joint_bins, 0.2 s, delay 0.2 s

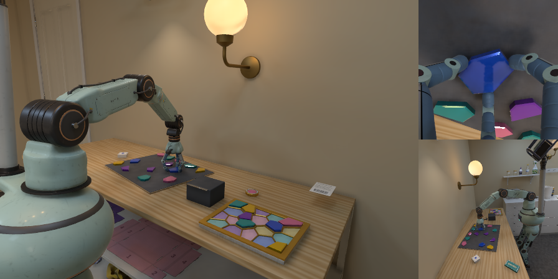R joints -16 68 55 -2 53 -68, 637 183 24, 1 0 -100, 9 100 0, 59, tips 0 -37 146, 33 18 146, -33 19 146. Torso joints 321. Base. Camera -320 -722 493, 79 57 -23, 59 -81 2

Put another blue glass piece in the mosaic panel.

130 109 141 128 134 132 78 128 128 128 128 128 128 128 128 128 128 128 128 128
